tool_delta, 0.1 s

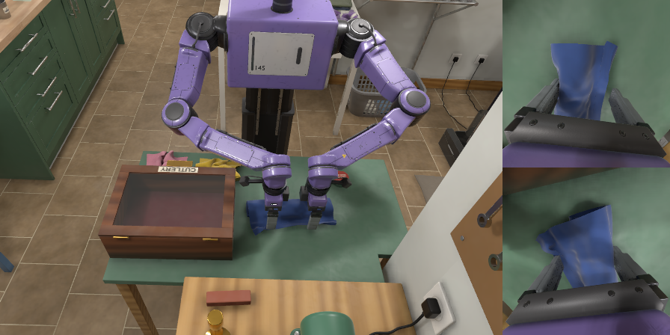R 97 915 654, 0 100 0, 0 0 100, 90. L 223 910 653, 0 100 0, 0 0 -100, 90. Base. Camera 931, 3 73 68, 100 -4 0

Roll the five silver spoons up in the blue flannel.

R500500500500500500499 L500500489499499500497 B500500500
